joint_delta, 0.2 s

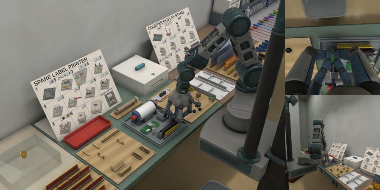R joints 70 -119 17 129 5 30 5, 342 65 60, 9 0 -100, 75 66 6, 15, tips 0 -17 156, 17 0 156, 0 17 157, -17 0 157. Torso joints 577. Base. Camera -374 1217 1130, 51 -64 -58, -77 -64 2

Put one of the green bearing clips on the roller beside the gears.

R499501510502499488501486t500507497i488500494m500488493r512500493 B500500500
